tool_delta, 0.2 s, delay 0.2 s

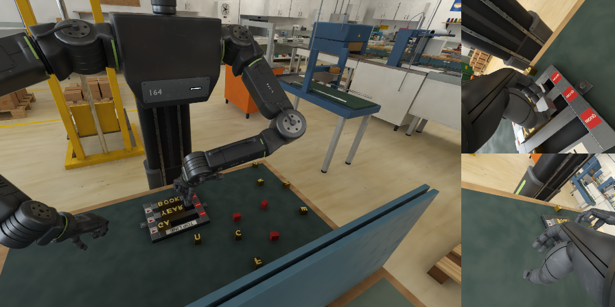R -351 546 381, 0 100 0, 41 0 91, 37, tips 12 15 104, 20 65 106, 6 64 105, -8 34 55, -18 33 50. L -122 556 558, -10 98 -19, 46 -12 -88, 19, tips 13 -23 104, 20 -55 105, 6 -54 105, -9 -36 47, -18 -35 43. Base. Camera 1474, 3 54 84, 100 -5 0

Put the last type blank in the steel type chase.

R500500500t500500500i500500500m500500500l500500500 L501498509503498502485t500487496i499507498m500508497r500501500l500500500 B500500500
